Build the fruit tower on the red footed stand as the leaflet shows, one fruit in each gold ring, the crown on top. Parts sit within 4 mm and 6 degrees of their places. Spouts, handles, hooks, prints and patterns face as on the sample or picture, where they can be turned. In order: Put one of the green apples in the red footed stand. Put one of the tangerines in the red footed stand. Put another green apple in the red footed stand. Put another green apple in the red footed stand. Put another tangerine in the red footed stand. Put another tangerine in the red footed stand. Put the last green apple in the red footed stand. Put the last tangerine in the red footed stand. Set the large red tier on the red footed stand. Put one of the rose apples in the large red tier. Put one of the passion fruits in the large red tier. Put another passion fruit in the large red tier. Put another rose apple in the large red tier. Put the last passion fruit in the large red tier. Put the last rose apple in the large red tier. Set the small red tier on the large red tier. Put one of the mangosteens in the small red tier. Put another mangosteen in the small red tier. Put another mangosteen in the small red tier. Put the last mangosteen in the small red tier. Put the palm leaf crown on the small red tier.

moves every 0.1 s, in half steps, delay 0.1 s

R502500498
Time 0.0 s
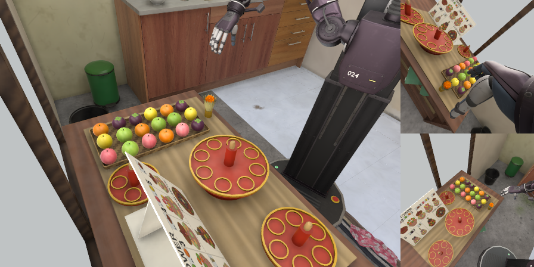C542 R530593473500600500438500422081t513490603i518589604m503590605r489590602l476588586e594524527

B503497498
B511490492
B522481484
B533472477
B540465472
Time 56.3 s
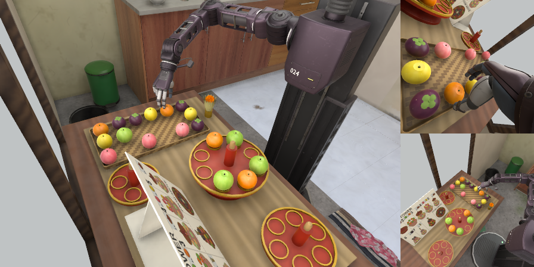C542 R476643454500600500467500406062t512502604i520577605m505577605r492533555l482533550e518581529

hold
hold
R502524498502498500500
R500546498
R500558500
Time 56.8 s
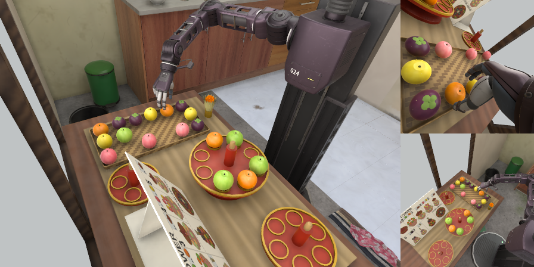C542 R476646454500600500468501405062t512502604i520577605m505577605r492533555l482533550e518581528

R502552500e491510488
R504534499e494504491
hold
R502502500
hold
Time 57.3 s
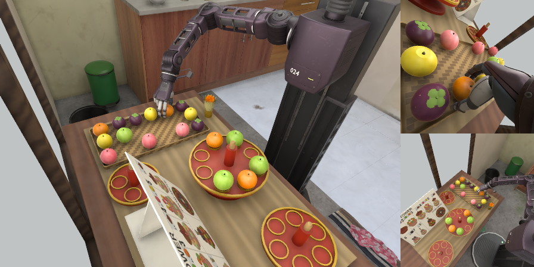C542 R476655454500600501468501405062t512502604i520577605m505577605r492533555l482533550e516583525

hold
Rt500506500i500494500m500495500
hold
Rm500495500
Rt500505500i500495500m500495500
Rt500505500i500495500m500495500
Rt500500501i500495500m500495500
Rt500503500i499499500m500499500
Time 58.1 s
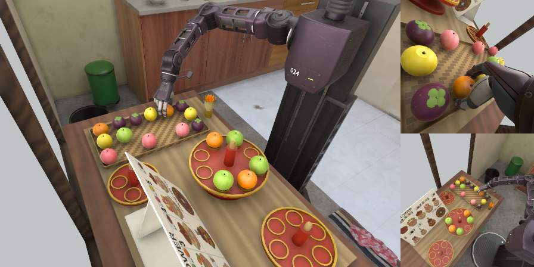C542 R476655454500600501468501405050t512508604i520570605m505570605r492533555l482533550e516583525

Rt501509500i499498500m500498500r500501498l500501498
Rt501511499m500499499r500500497l500500498
Ri500497500m500497499
R502484498i500495500m500496499r500500498l500500498
R502460498t500506500r500500498
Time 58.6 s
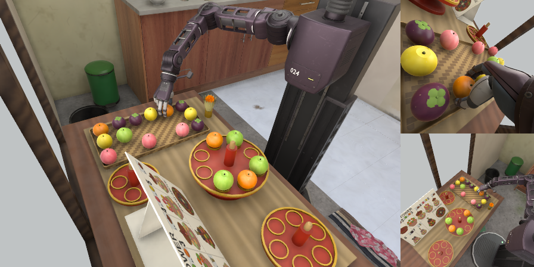C542 R476655454500600501468501405047t513510605i520570605m505570605r492534553l482533548e516583525

R514438489500502500500r500500498l501501498
R535428472500506500500
R555432453500510500500t500508500i500496500r499501498l500501498
R568442437500514500500
R578452429500518500500
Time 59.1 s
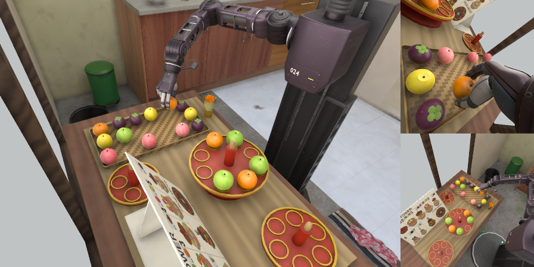C542 R481641449500600501464501407047t513509605i520568606m505569605r492534550l483534546e518580528

R582456426500520500500
R582458428500522500500r500501499l500500499
R582460426500524500500
R582462426498526498500e458506423
R583464424498526498500e454502404
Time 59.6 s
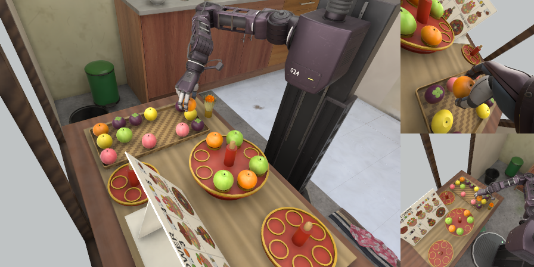C542 R500631432500600501449501414047t513509605i520569606m505569605r491535548l482534544e512582519

R582466426500526498500e454492387
R580470429500524498500e459460374
R582472428500524498500
R582472428500524500500e492360340
R582476428502526500500e519348332
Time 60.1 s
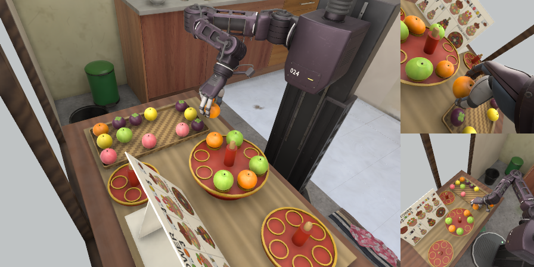C542 R522622412501600500431500428047t513509605i520569606m505569605r491535548l482534544e501568482

R582478426502526502500e548362329
R588486425500524500500e568398339
R590496424500520500500e583418350
R585516430500518498500e596436363
R571544441500516498500e595464378
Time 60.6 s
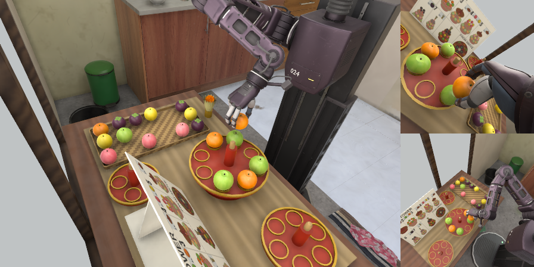C542 R540619396500600501419500442047t513509605i520569606m505569605r491535548l482534544e513545450

R550566458498512500500e580494400
R528570477498506500500e546524432
R508556492e516534463
R502530500
R500510502500500500500
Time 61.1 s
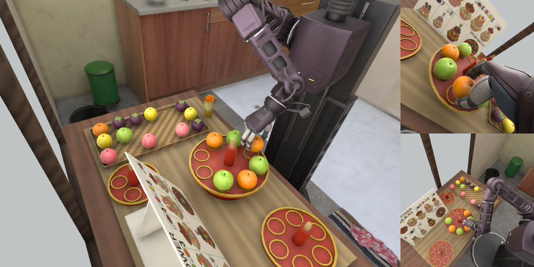C542 R550632387500600500414500449047t513509605i520569606m505569605r491535548l482534544e528545428

hold
hold
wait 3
R502500502
hold
hold
